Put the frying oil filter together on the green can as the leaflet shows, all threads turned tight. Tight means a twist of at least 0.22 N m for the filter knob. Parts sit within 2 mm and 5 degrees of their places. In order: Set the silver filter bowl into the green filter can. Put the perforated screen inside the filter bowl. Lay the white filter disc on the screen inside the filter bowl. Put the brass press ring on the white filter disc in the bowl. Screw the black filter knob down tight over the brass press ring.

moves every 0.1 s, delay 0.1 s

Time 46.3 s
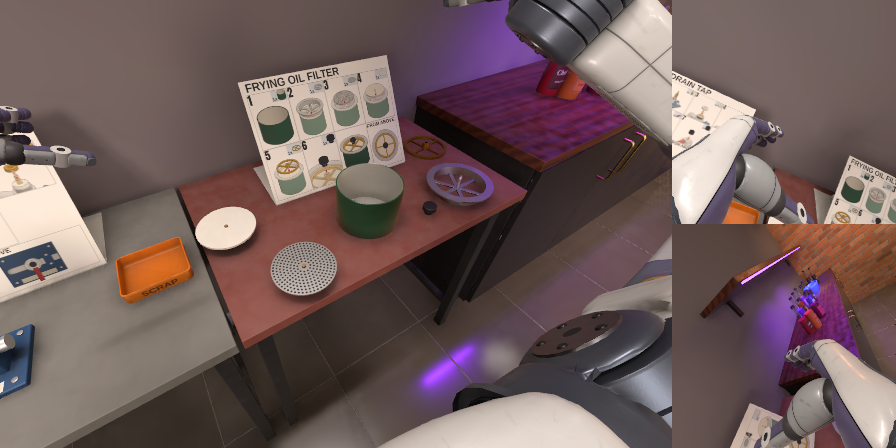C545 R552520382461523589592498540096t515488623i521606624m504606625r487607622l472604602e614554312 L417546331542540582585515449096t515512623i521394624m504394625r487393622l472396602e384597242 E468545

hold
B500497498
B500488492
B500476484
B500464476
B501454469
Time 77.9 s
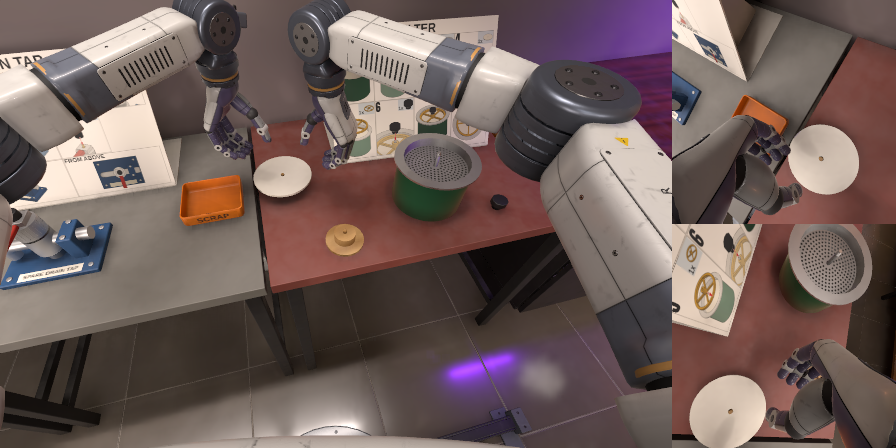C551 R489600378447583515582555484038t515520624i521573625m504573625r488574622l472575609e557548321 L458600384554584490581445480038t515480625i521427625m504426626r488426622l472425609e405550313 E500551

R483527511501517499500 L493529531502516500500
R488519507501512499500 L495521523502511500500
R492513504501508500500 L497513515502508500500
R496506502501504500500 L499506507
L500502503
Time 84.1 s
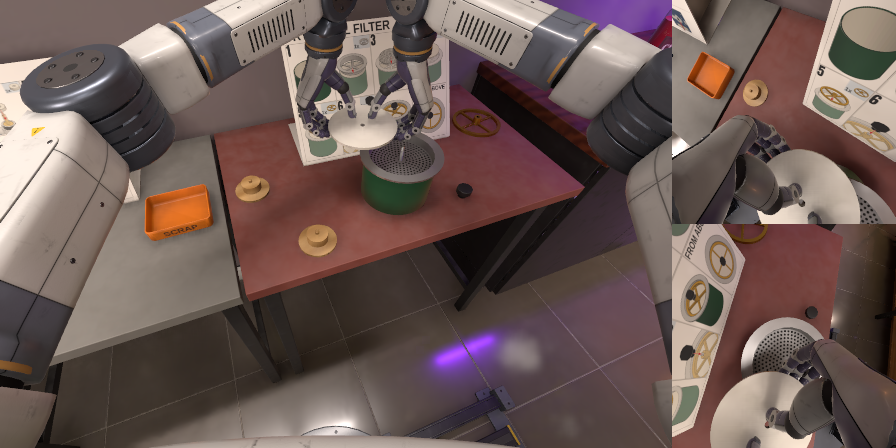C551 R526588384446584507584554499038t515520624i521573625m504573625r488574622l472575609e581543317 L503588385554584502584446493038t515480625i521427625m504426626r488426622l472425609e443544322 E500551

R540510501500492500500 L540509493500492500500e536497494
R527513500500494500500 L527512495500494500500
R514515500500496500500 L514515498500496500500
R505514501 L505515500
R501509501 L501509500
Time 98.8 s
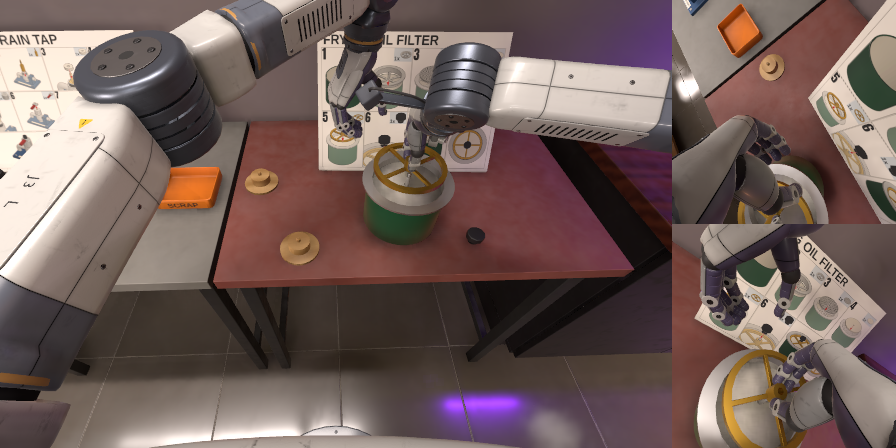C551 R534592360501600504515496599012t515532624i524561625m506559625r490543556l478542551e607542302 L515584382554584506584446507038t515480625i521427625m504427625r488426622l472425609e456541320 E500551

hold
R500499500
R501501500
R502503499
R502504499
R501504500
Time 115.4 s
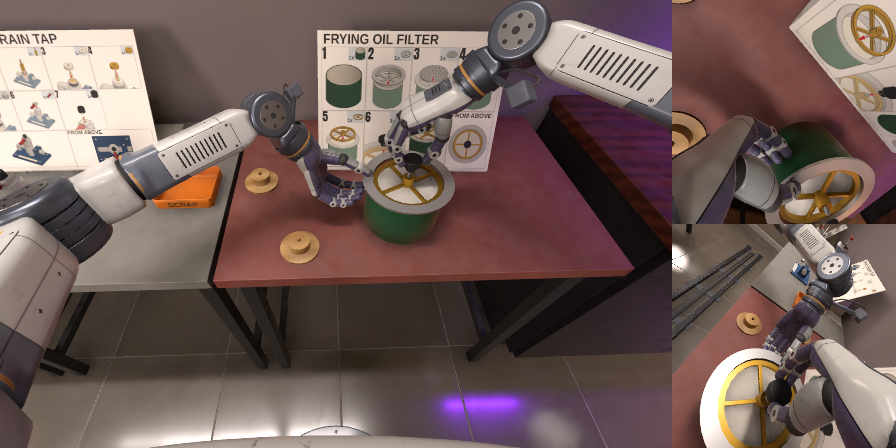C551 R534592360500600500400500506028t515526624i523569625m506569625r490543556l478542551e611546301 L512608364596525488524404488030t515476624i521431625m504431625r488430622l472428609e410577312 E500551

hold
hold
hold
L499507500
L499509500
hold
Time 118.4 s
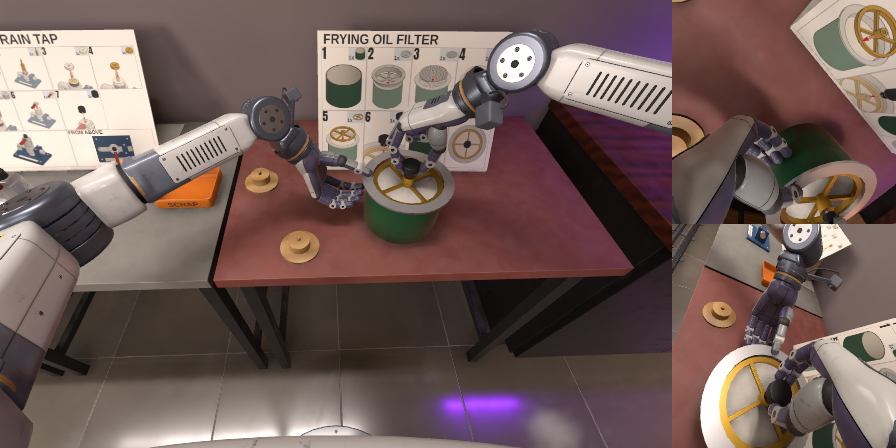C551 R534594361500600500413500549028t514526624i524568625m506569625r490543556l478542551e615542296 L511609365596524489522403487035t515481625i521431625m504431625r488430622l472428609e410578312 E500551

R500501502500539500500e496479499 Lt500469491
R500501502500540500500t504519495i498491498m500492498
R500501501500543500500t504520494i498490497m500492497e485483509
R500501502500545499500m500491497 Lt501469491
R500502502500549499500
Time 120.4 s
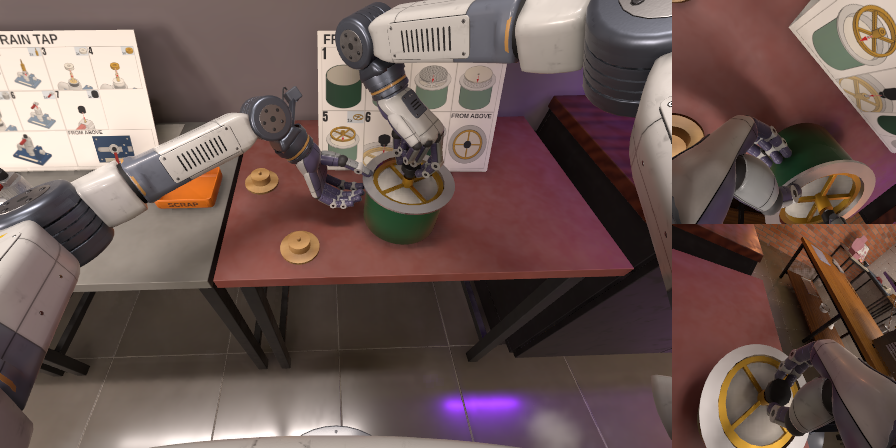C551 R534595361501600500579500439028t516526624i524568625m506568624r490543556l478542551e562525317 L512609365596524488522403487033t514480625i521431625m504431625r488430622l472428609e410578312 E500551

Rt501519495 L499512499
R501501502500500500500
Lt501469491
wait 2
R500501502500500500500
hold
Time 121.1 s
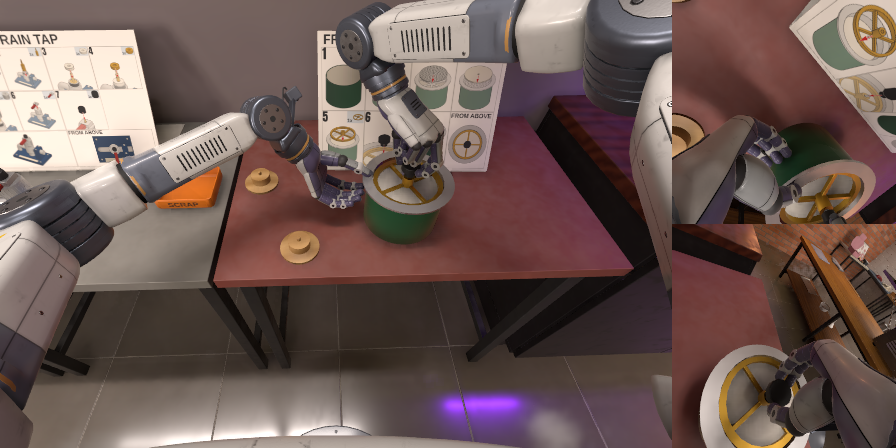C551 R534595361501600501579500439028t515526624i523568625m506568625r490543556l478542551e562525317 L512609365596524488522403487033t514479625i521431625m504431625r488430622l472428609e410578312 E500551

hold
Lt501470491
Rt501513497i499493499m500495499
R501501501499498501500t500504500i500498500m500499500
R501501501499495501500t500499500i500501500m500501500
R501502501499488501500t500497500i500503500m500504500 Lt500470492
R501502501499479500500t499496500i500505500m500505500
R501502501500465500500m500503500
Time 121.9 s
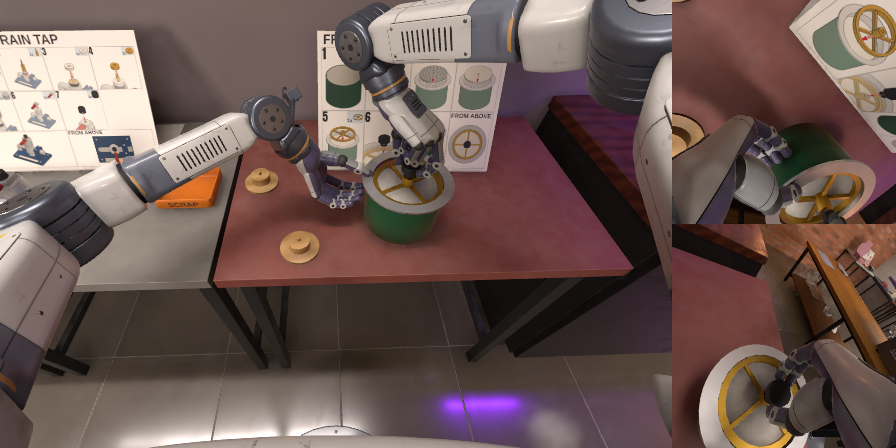C551 R534595361500600500584500446032t516523625i524570626m506570625r490543556l478542551e563524317 L512609365596524488522403487033t514479625i521431625m504431625r488430622l472428609e410578312 E500551

R501501502500454500500t500498500e514480490
R501501502500447500500t500498500r500498504l500499503
R501501502500446500500m500501500r500499503
R500501501500447501500r500498507l501498506e532485485
R500501502499447501500r500500504
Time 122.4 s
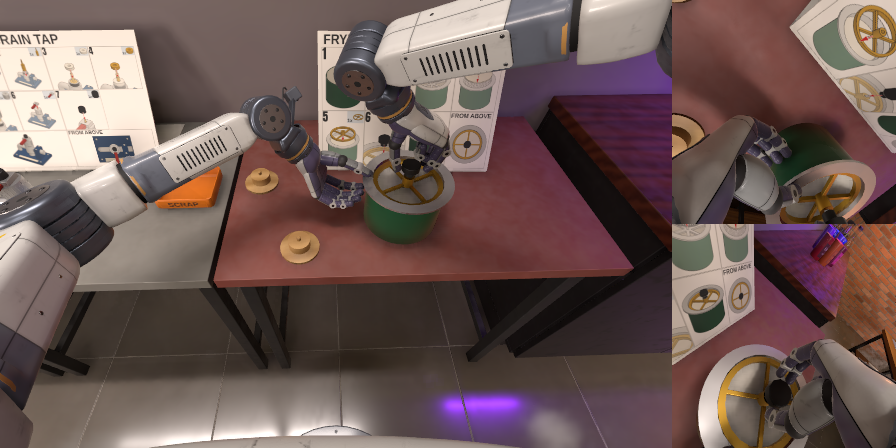C551 R534595361500600500597500524039t515519625i524574626m506573625r490542559l478541553e572516312 L512609365596524489522403487034t514480625i521431625m504431625r488430622l472428609e410578312 E500551

R500501502500447500500r500500504l500500503
R501501502500446500500r500500502l500500502e545499480
R501502501500446501500r500500502l500500502
R501501501500447501500e552520479 L500512499t501470491
R501502502500449501500r500499501
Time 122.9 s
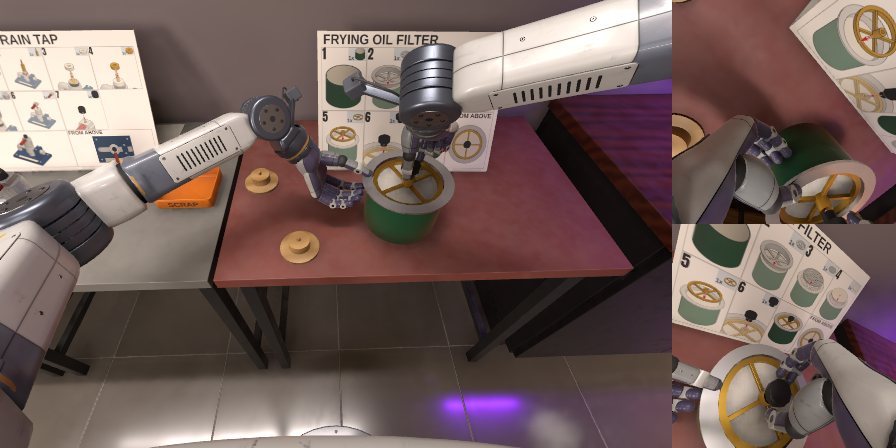C551 R534595361500600500534500594040t515519625i524574626m506574625r490541564l478539558e594514302 L512609365596524489522403487034t514480625i521431625m504431625r488430622l472428609e410578312 E500551

R502502503500452501500r500499501
R502502503500457501500
R501501503499462501500
R501501503499465501500r500500501
R501502504500465501500e513527499
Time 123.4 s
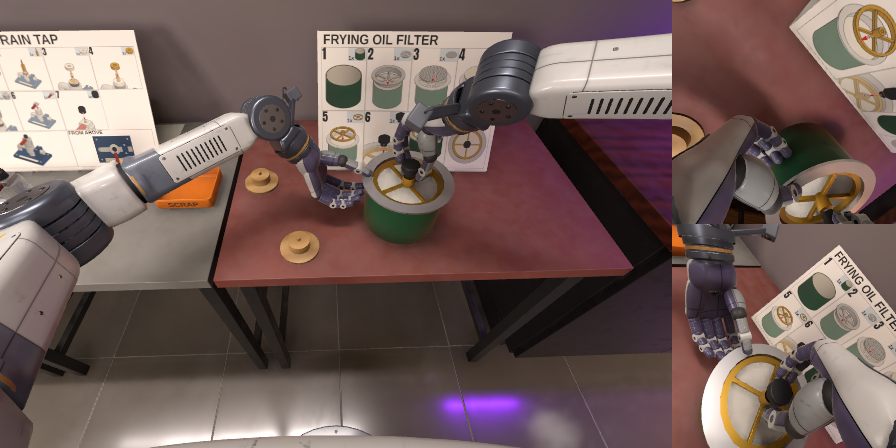C551 R534594361501600500452501588040t515519625i524574626m506574625r490540565l478539559e611523294 L512609365596524489522403487033t515479625i521431625m504431625r488430622l472428609e410578312 E500551

R501502503500465501500e512540503
R501502503499464501500e507547507
R501502502499460501500e498548512
R501502502500455501500e487544519
R501502502500456501500
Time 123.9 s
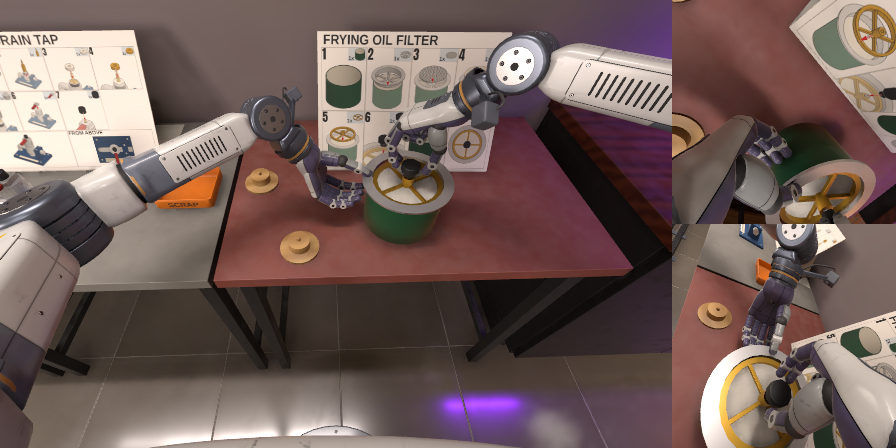C551 R534594361500600499408500540040t515519625i524574626m506574625r490540566l478539559e615543297 L512609365596524489522403487033t515479625i521431625m504431625r488430622l472428609e410578312 E500551

R501502502500461501500
R500502502500474500500
R500501503500488500500
Lt500471492
R501502502
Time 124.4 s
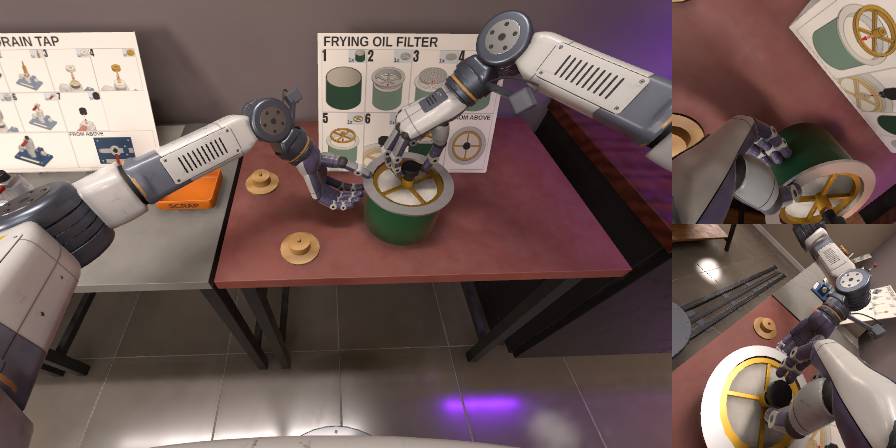C551 R534595361499600499401499485040t515519625i524574626m506574625r490540566l478539559e607553305 L512610365596524489522403487033t514479625i521431625m504431625r488430622l472428609e410579312 E500551

hold
hold
hold
R501503503
hold
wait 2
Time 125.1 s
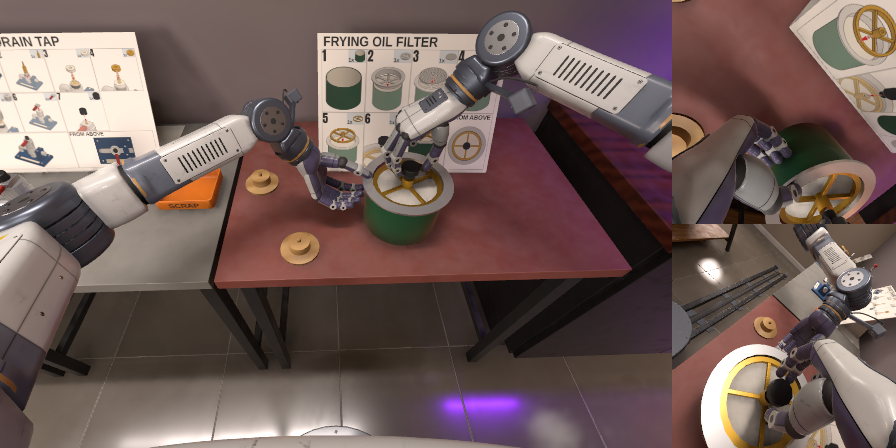C551 R534596361499600499401499485040t515519625i524574626m506574625r490540566l478539559e606553305 L512610365596524489522403487033t514479625i521431625m504431625r488430622l472428609e410579312 E500551

R501501502500501500500t500506500i500494500m500496501
R501501502500502500500
R501501502500503500500t500506500i500494500m500495500
R500502502500506500500t500503499i500497499m500498499
R500502502499515500500t500510497i499494498m500495498r500500498l501500499
R501502502499524499500t501517495i499491497m500493497r500500497l501500497 Lt500471492
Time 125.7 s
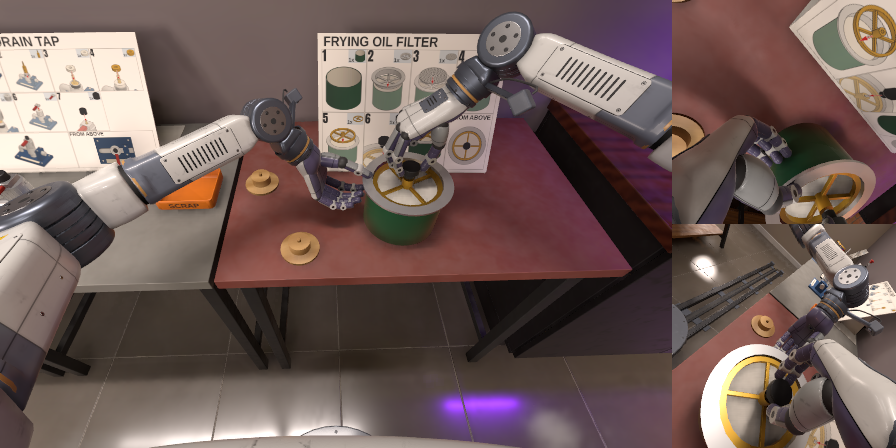C551 R534596361499600500401499490031t515524625i524570626m506570626r490540566l478539559e608553304 L512610365596524489522403487033t514479625i521431625m504431625r488430622l472428609e410579312 E500551

R501501502500534499500t502519495i499491498m500492497e518486484
R501501503500541500500r500500497
R501501502500544500500t503522493i498488497m500490497r500500497l500500498e516479483
R501501502500542500500t503520494m500491497l500500498
R500501503500541500500t502515496i498490498m500493498r500500497l500501498
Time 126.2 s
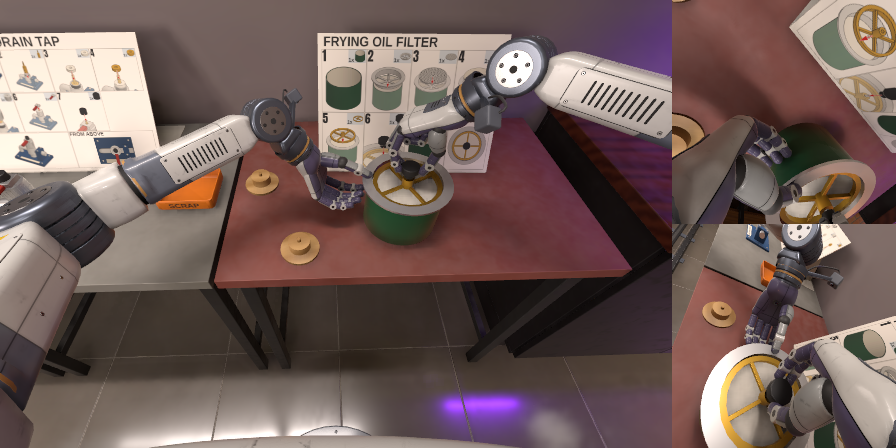C551 R534596361500600499413500550028t515527624i525569625m506569625r490540562l479540556e616546296 L512610365596524489522403487033t514479625i521431625m504431625r488430622l472428609e410579312 E500551

R500501503500542500500t502517495m499492497l500501498e497480500
R500501503500542500500t502519494i498489497r500501497l500501498
R501501503500542500500t502516496i498491498m500493498l500501498
R501501503499547499500t502513497i498492498m500495499r500501498l500501498e478489518
R501501503499554499500r500501498
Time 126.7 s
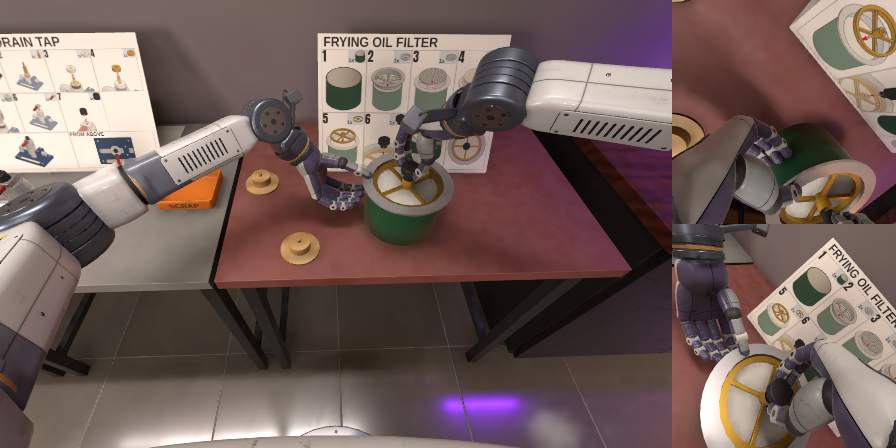C551 R534596361499600500471500596028t515526624i524569625m506569625r490541558l478541552e614539297 L512610365596524489522403487033t514479625i521431625m504431625r488430622l472428609e410579312 E500551

R500501503500558499500t500512497i499493498m500496499e459488529
R501501503500559499500t500514496r499501499
R501501503500559499500t501515496i499492498m500495498r499501499e452498528
R501501502499559499500t501517495e451493523
R501501502499560499500t502518495e447477516
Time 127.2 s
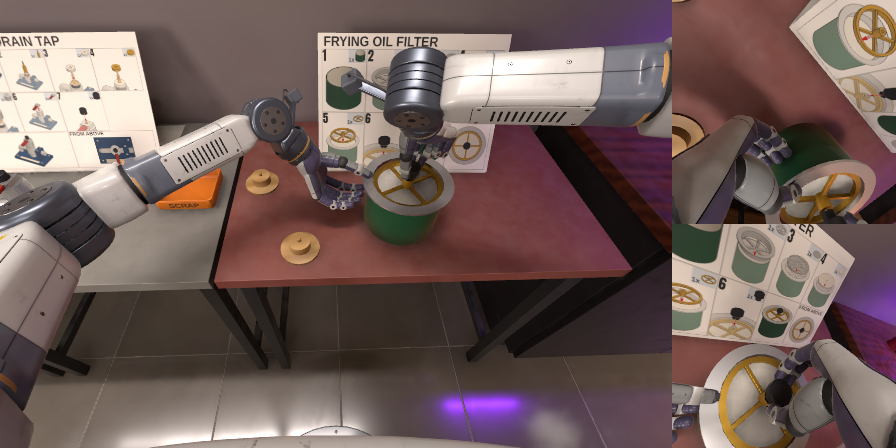C551 R534596361500600500566500575029t515525624i524568625m506568625r490542556l478542551e594534311 L512610365596524489522403487033t514479625i521431625m504431625r488430622l472428609e410579312 E500551

R501501502499560499500t502519495r500501500e444467509
R501500502500560500500t502520495i498492498m500495498e449474506 Lt500471492
R501500502500559500500m500494498e462494506
R501500502499551500500t503519495
R501500501499540500500t503518495i499492498m500494498e485509505
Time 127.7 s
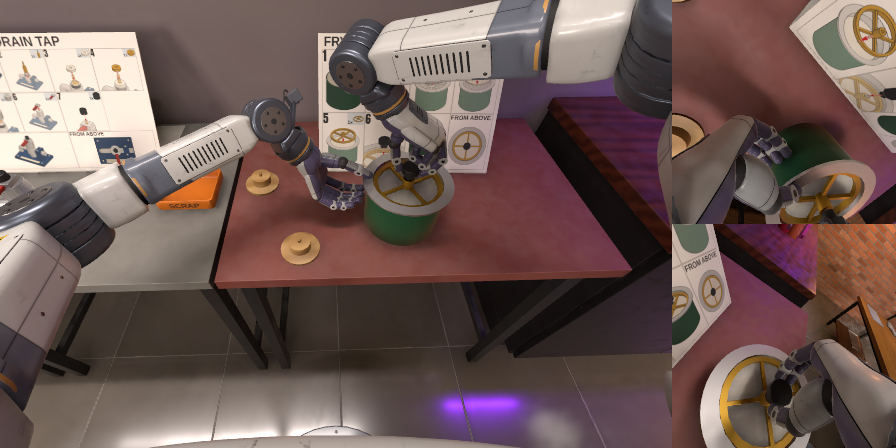C551 R534596361501600501597500478028t514525624i524568625m506569625r490543556l478542551e569525316 L512610365596524488522403487034t514480625i521431625m504431625r488430622l472428609e410579312 E500551

R501500501499528501500e486495500
R501500501500514501500t503517495m500495498
hold
Ri499493498
R501500502
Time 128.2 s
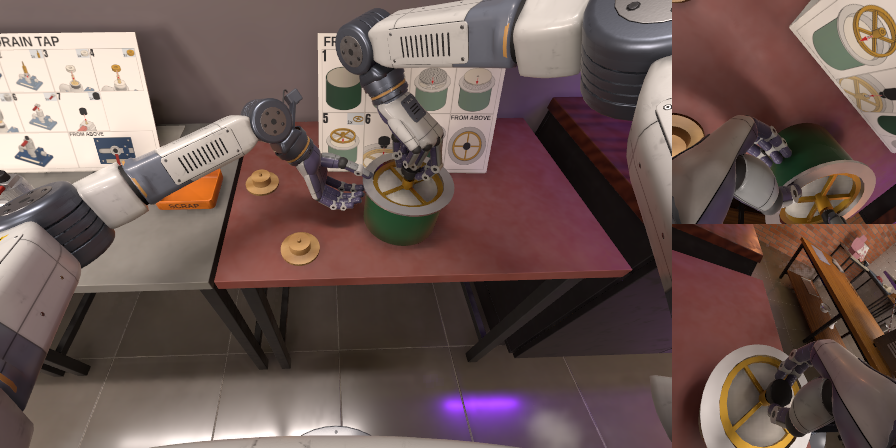C551 R534596361501600501579499439028t514525624i524568625m506569625r490543556l478542551e562526317 L512610365596524489522403487034t514480625i521431625m504431625r488430622l472428609e410579311 E500551

Rt504517495
Rt504518495i499492498
Rt502510498i499496499m500497499
R501500501499498501500t500501500i500499500m500499500
R501500501499494501500t500498500i500502500m500502500 Lt501471492
R501500502499487501500t500497500i500504500m500504500
R500501502500475501500t500497500i500505500m500505500e505488495
R500502502500461501500m500503500
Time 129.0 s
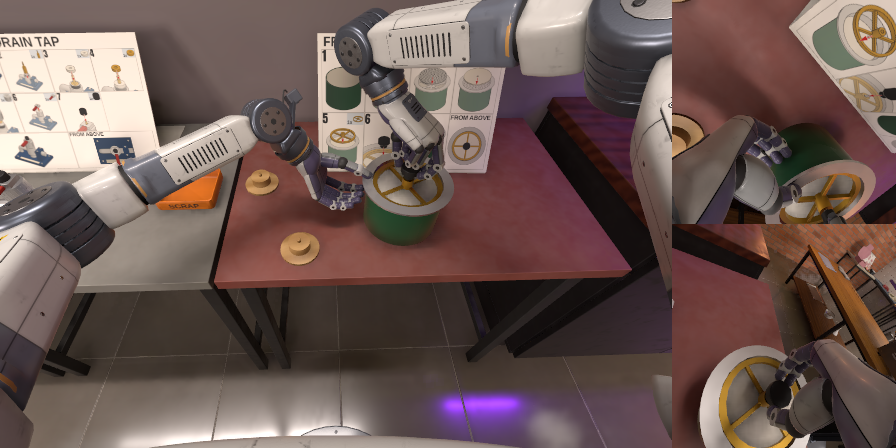C551 R534596361501600500585499447033t515522624i524570625m506571625r490543556l478542551e563525317 L512610365596524489522403487034t514480625i521431625m504431625r488430622l472428609e410579311 E500551

R500501501499451501500t500498500r500499502l500499501
R500501501499447500500r500498503l501498503e523480487
R501501502500447500500r500497504l501498505
R501501502500446500500m500501500r500499506l500499503e533485484
R500501502499446501500i500501500r500500504
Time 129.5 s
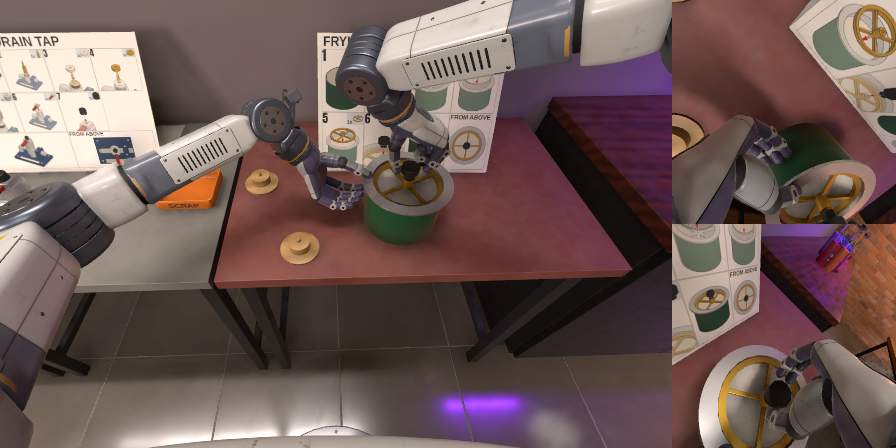C551 R534596361500600500596500529039t514520624i524574625m506574625r490541559l479540554e573515312 L512610365596524489522403487034t514480625i521431625m504431625r488430622l472428609e410579312 E500551

R500502501499447501500r500500504l500500502e542495482
R501502501500447501500
R501502501500447501500r500500502e554517480
R501501502500448501500r500500502l501500502
R502501503500450501500
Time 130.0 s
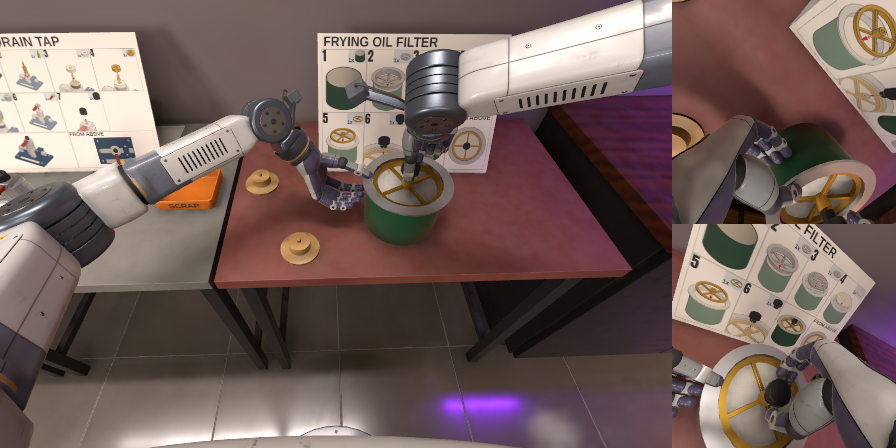C551 R534596361500600499528500596040t514520624i524575625m506575625r490540565l478539557e596516302 L512610365596524489522403487034t515480625i521431625m504431625r488430622l472428609e410579312 E500551

R501502502500453501500e532513481
R501502502500459501500l500500501
R501501503500463501500
R501501504499466502500e515525497
R501502504499465502500e515538501
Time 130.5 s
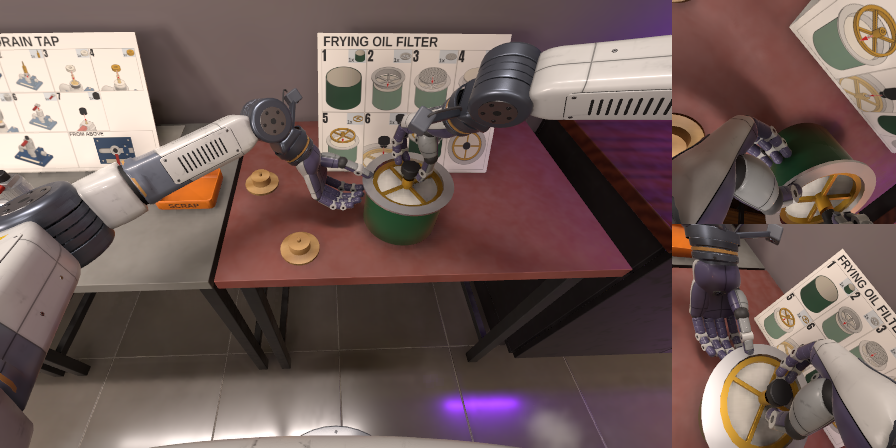C551 R534595361501600500449500586040t514519624i524575625m506575625r490540566l479539559e611523294 L512610365596524489522403487034t515480625i521431625m504431625r488430622l472428609e410579312 E500551

R502502503500464501500e512547504
R502502502500463500500e505547507
R501502502500459500500e495547513
R500502502500454501500
R500502502500457501500
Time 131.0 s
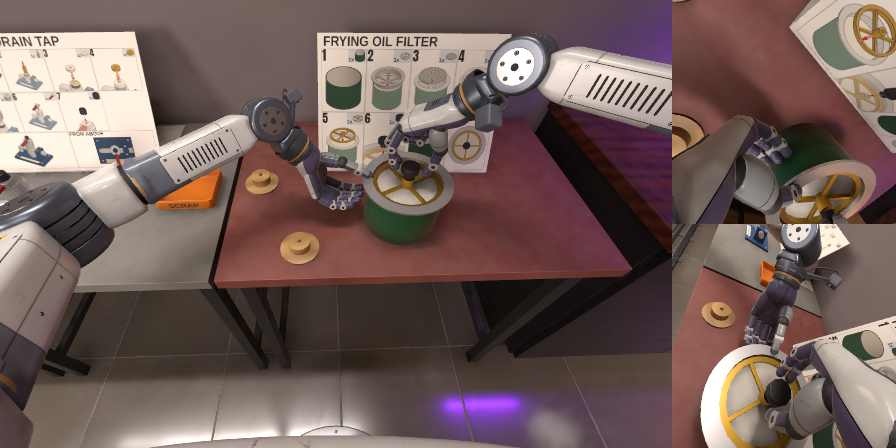C551 R534595361500600500407500536040t514519624i524575625m506575625r490540566l479539559e614545297 L512610365596524489522403487034t515480625i521431625m504431625r488430622l472428609e410579312 E500551

R500501502500465501500
R500501502500478500500
hold
hold
hold
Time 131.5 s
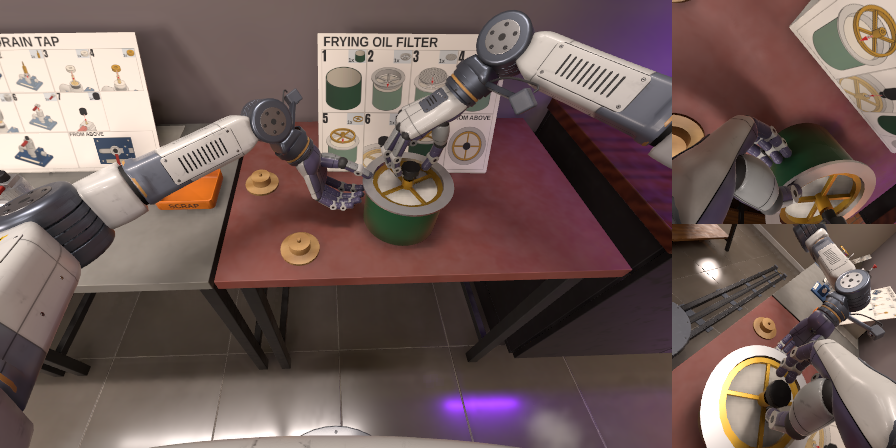C551 R534596361499600500401499484040t514519624i524575625m506575625r490540566l479539559e607552304 L512610365596524489522403487034t514480625i521431625m504431625r488430622l472428609e410579311 E500551

R500501502500501500500t501505500i500495500m500496500
R500502502500502500500
R501502502499504500500t500505500i500495500m500496500
R501501502499506500500t500504500i500496500m500496500
R500501502500514500500t500505499m500498500r500500499
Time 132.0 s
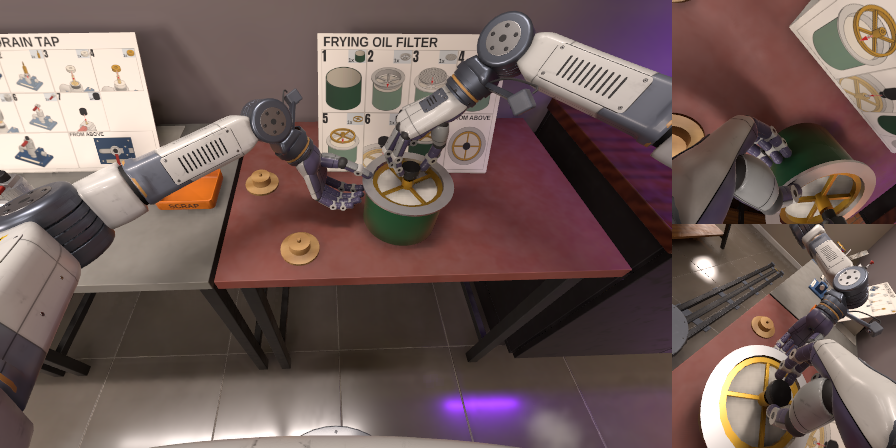C551 R534596361499600499401499489031t515524624i524570625m506571625r490540566l479539559e607552304 L512610365596524489522403487034t514480625i521431625m504431625r488430622l472428609e410579312 E500551

R500502502500524499500t502517495i499492498m500493497r500500497l500500498e515491487
R501502502500534499500t504528490i498487496m500488495
R501501502500540500500t504525492i498488496m500489496r500500497l501500497e518481482
R500501502500543500500i498487496m499488496r500500497
R500501502499541500500t503522493m499489497r500500497l501501498
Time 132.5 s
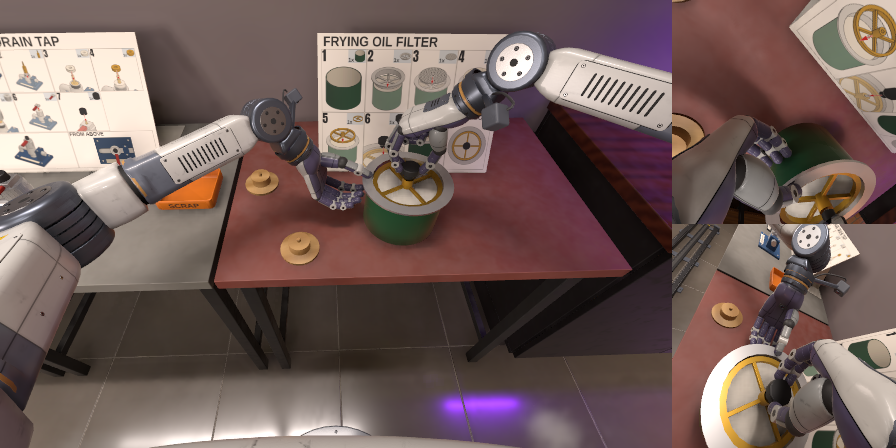C551 R534596361500600500409500542027t515527624i525568625m507569624r490540563l479539557e614546297 L512610365596524489522403487034t514480625i521431625m504431625r488430622l472428609e410579312 E500551

R500501502499540500500t502521494i498488497r500500497l501501498
R501501502500540500500t502520494i498489497m500491497r500500497l500500498e498480498
R501502502500540500500t502518495i498490498l500500498e492479503 Lt501471492
R501502502500539500500t502516496i498491498m500492498r500501497l500500498
R501502503499542500500t502515496m500493498l500501498
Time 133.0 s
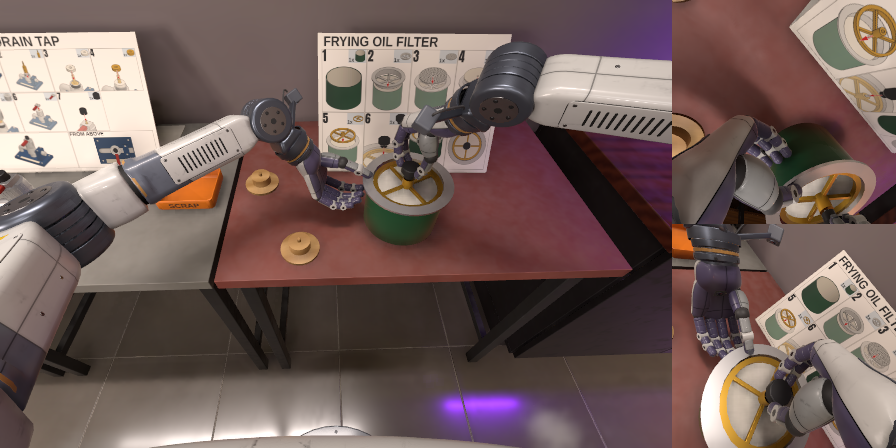C551 R534596361500600500460500591027t515526624i524568625m506569625r490540559l479540553e615536295 L512610365596524489522403487034t515480625i521431625m504431625r488430622l472428609e410579312 E500551

R501502503499549500500e473488521
R501502503499554499500t501514497i498492498m500494498r500501499l500501499
R501502503500558499500t500513497l500501499
R501502502500559499500r499501499e452494528
R501502502499559499500r499501499
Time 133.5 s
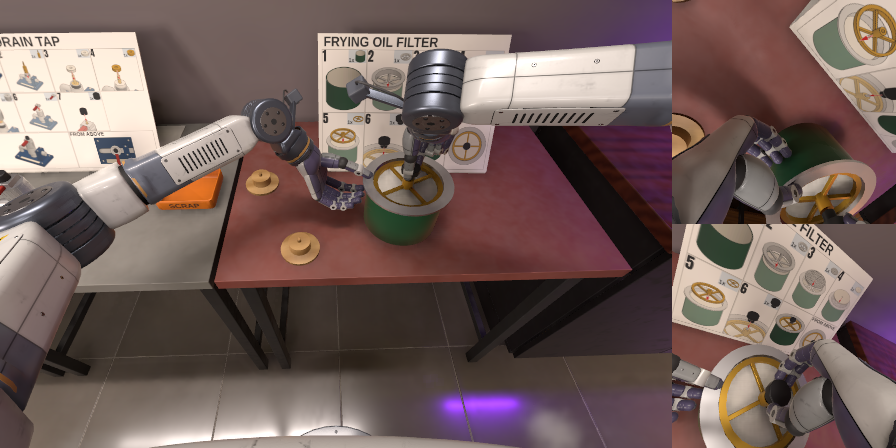C551 R534596361499600500550500587028t516525624i524568625m506568625r490542557l478542551e600531306 L512610365596524488522403487034t515480625i521431625m504431625r488430622l472428609e410579312 E500551

R501503502499559499500e450492520
R501503502499559499500e447481514
R501502501499558499500e448477508
R502502502499559499500e456490507
R501502502500555499500
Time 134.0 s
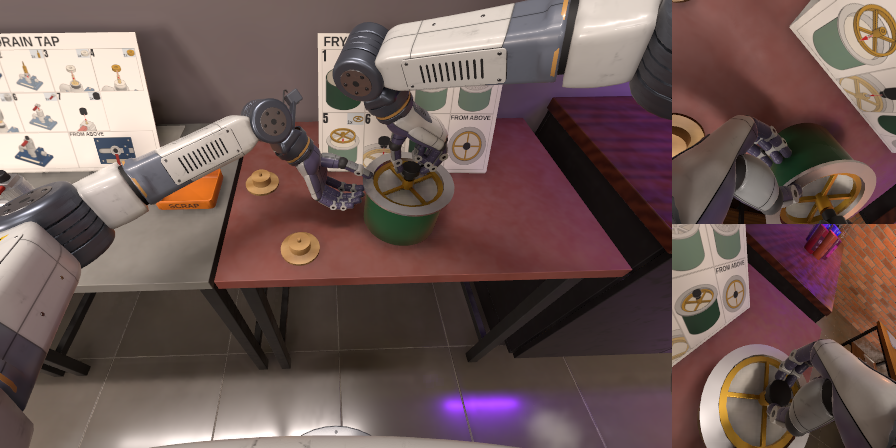C551 R534596361500600500600500497028t515525624i524568625m506568625r490542556l478542551e574524315 L512610365596524488522403487034t515480625i521431625m504431625r488430622l472428609e410579312 E500551

R501502502500543500500
R501503501499533500500e486503502
R501502501499521500500e485492499
hold
Rt502516496m500495499
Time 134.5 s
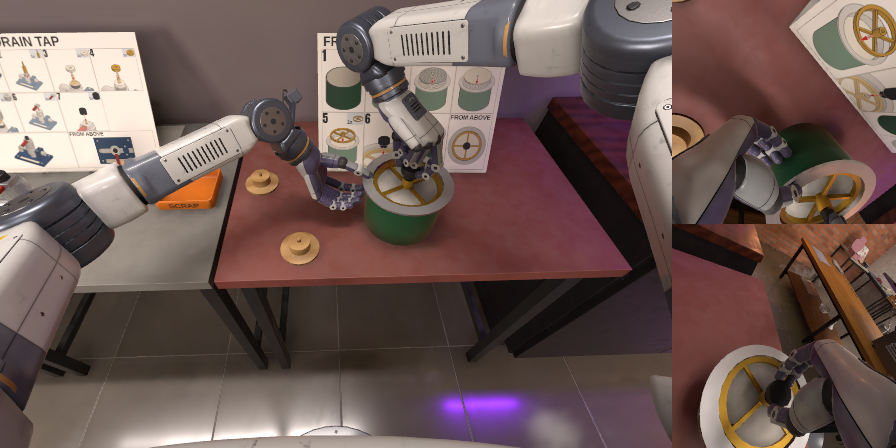C551 R534596361501600500579499439028t515525624i524567625m506568625r490542556l478542551e563526318 L512610365596524488522403487034t515480625i521431625m504431625r488430622l472428609e410579312 E500551

hold
Rt502514497i499494499m500496499
R501502501500499500500t501506499i500497499m500498499
R501502501500498500500t500499500i500501500m500501500
R501502502500492500500t500497500i500503500m500503500
R500502502500483500500t500496500i500505500m500505500
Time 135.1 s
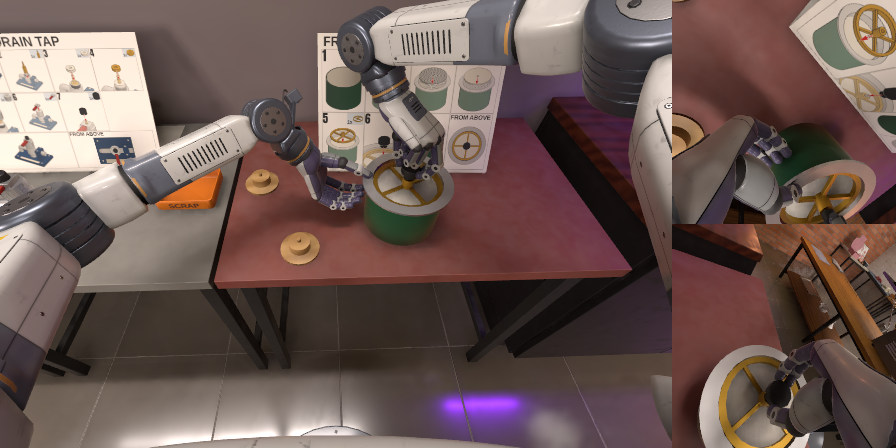C551 R534596361501600500580499440031t515523625i524568625m506569625r490542556l478542551e562525317 L512610365596524488522403487034t515480625i521431625m504431625r488430622l472428609e410579312 E500551

R500502502500470500500t500496500e506488495
R501501502500456500500i500503500
R501501501499449500500m500501500r500498503l500500503e518479489
R500501501499446500500i500501500m500501500r500498506l500499504
R500501502500447501500i500501500r500498505l501498506e530482485
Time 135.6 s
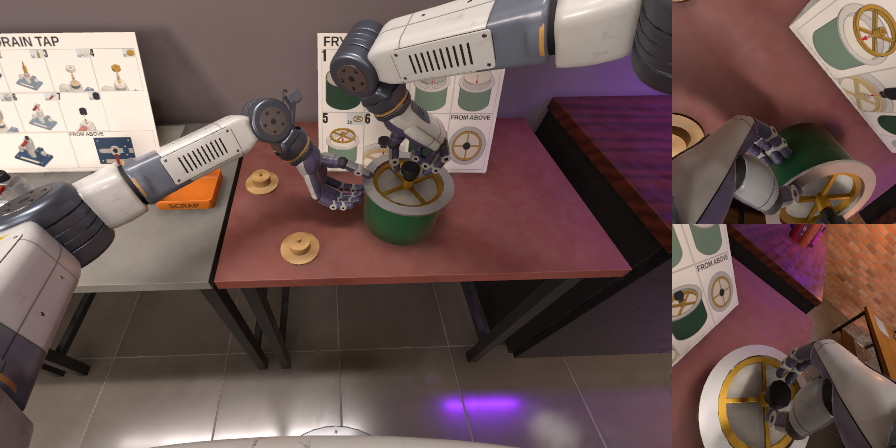C551 R534596361501600500600499506040t515519624i524573625m506573625r490541558l478542552e567518314 L512610365596524488522403487034t515480625i521431625m504431625r488430622l472428609e410579312 E500551

R500501502500447501500l501499503
R501501502500446500500t500501500r500500502e539491483
R501502501500447500500r500500502l500500502e547503483
R501502501499447501500
R501502502499447501500r500500502
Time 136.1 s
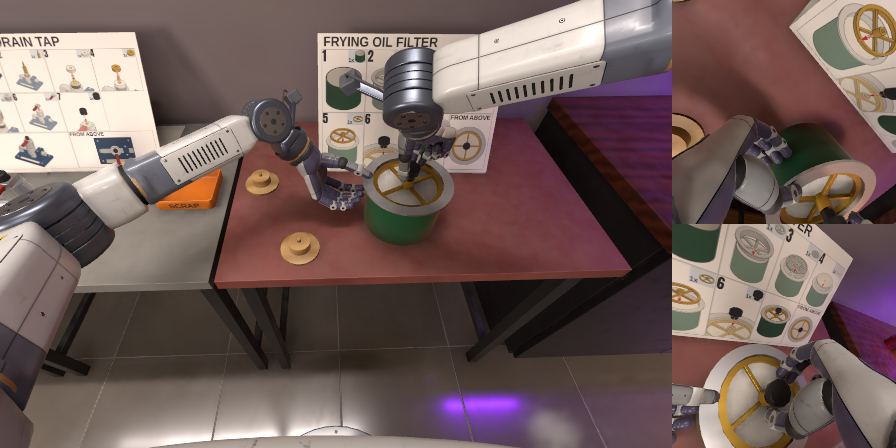C551 R534596361501600500550500586040t515519625i524574625m506574625r490540563l478540557e586513306 L512610365596524489522403487034t515480625i521431625m504431625r488430622l472428609e410579312 E500551

R501501503500448501500r500500502
R501502502500450501500l500499501
R501502502500454501500e529513483
R501502503500460501500r500500501
R501501504500464501500l501500501
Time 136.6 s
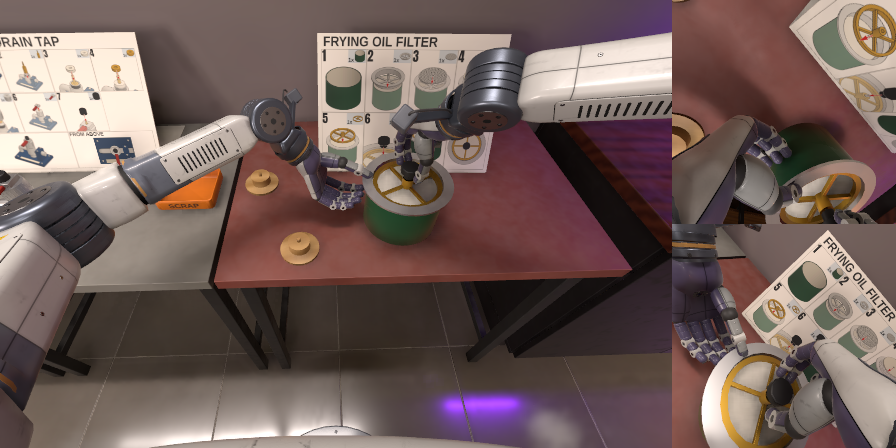C551 R534596361501600500463500593040t515520625i524574625m506574625r490540565l478539559e608521296 L512610365596524489522403487034t515480625i521431625m504431625r488430622l472428609e410579312 E500551

R501502504500466501500e515526497
R501502503500466501500e515540501
R501502503499466501500e511547505
R501502503499463500500e504549509
R501502502500458500500e494545514
